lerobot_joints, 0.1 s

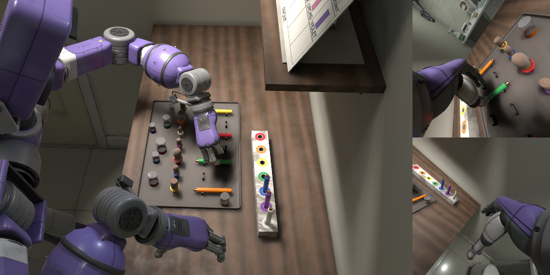R joints 130 83 -71 128 -97 87 -134, 430 -301 262, 0 0 -100, 100 -1 0, 96, tips 15 -12 123, 21 106 124, 4 106 125, -13 107 122. L joints 98 47 -74 98 97 -54 -62, 539 84 60, 34 -8 -94, 14 99 -3, 34, tips 15 -22 124, 24 -71 126, 7 -71 125, -10 -41 66. Torso joints 396. Base. Camera 422 -679 1055, 8 64 -77, 99 -14 -1
{"right_j1.pos": 129.6, "right_j2.pos": 82.6, "right_j3.pos": -70.5, "right_j4.pos": 128.4, "right_j5.pos": -96.9, "right_j6.pos": 87.1, "right_j7.pos": -134.5, "right_grip.pos": 100, "right_thumb_x.pos": 15.0, "right_thumb_y.pos": -12.0, "right_thumb_z.pos": 123.1, "right_index_x.pos": 21.1, "right_index_y.pos": 105.7, "right_index_z.pos": 124.2, "right_middle_x.pos": 4.0, "right_middle_y.pos": 106.3, "right_middle_z.pos": 125.3, "right_ring_x.pos": -12.5, "right_ring_y.pos": 106.7, "right_ring_z.pos": 121.6, "left_j1.pos": 97.6, "left_j2.pos": 46.7, "left_j3.pos": -73.7, "left_j4.pos": 98.4, "left_j5.pos": 96.5, "left_j6.pos": -54.2, "left_j7.pos": -61.6, "left_grip.pos": 36, "left_thumb_x.pos": 14.5, "left_thumb_y.pos": -21.9, "left_thumb_z.pos": 124.4, "left_index_x.pos": 24.0, "left_index_y.pos": -71.1, "left_index_z.pos": 125.7, "left_middle_x.pos": 6.7, "left_middle_y.pos": -71.0, "left_middle_z.pos": 125.0, "left_ring_x.pos": -9.9, "left_ring_y.pos": -40.5, "left_ring_z.pos": 66.1, "t1.pos": 395.6, "forward.pos": 0.0, "left.pos": 0.0, "turn_left.pos": 0.0}

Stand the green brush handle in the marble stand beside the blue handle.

{"right_j1.pos": 129.5, "right_j2.pos": 82.6, "right_j3.pos": -70.5, "right_j4.pos": 128.4, "right_j5.pos": -96.9, "right_j6.pos": 87.1, "right_j7.pos": -134.5, "right_grip.pos": 100, "right_thumb_x.pos": 14.9, "right_thumb_y.pos": -12.0, "right_thumb_z.pos": 123.1, "right_index_x.pos": 21.1, "right_index_y.pos": 105.6, "right_index_z.pos": 124.2, "right_middle_x.pos": 3.9, "right_middle_y.pos": 106.3, "right_middle_z.pos": 125.3, "right_ring_x.pos": -12.6, "right_ring_y.pos": 106.7, "right_ring_z.pos": 121.6, "left_j1.pos": 97.0, "left_j2.pos": 48.3, "left_j3.pos": -74.0, "left_j4.pos": 101.4, "left_j5.pos": 94.8, "left_j6.pos": -54.0, "left_j7.pos": -62.6, "left_grip.pos": 36, "left_thumb_x.pos": 14.6, "left_thumb_y.pos": -21.4, "left_thumb_z.pos": 124.5, "left_index_x.pos": 24.0, "left_index_y.pos": -71.0, "left_index_z.pos": 125.4, "left_middle_x.pos": 6.7, "left_middle_y.pos": -70.7, "left_middle_z.pos": 125.3, "left_ring_x.pos": -9.9, "left_ring_y.pos": -40.5, "left_ring_z.pos": 66.2, "t1.pos": 395.6, "forward.pos": 0.0, "left.pos": 0.0, "turn_left.pos": 0.0}
